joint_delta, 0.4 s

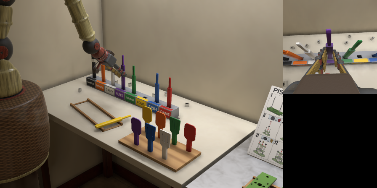R joints 11 13 42 105 -16 -26 7, 658 -85 145, 70 -1 -71, -1 -100 0, 21. Torso joints 281. Base. Camera -670 -1440 889, 67 61 -42, 67 -74 0

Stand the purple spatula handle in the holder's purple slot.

R499535521477518468481479
